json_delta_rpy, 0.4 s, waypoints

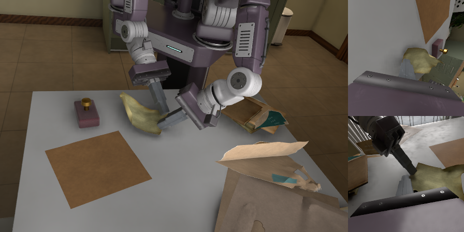R 405 211 28, 39 74 -56, 89 -47 0, 0. L 446 235 17, 15 -65 -74, 17 -72 67, 0. Camera 1051 521 559, -73 -31 -61, -49 86 16

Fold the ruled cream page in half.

{"right": {"position": {"x": -4.8, "y": 0.1, "z": -14.1}, "rotation": {"roll": 0.0, "pitch": 0.1, "yaw": 0.0}}, "left": {"position": {"x": -0.2, "y": 0.5, "z": 7.0}, "rotation": {"roll": 0.3, "pitch": 0.3, "yaw": 0.0}}}
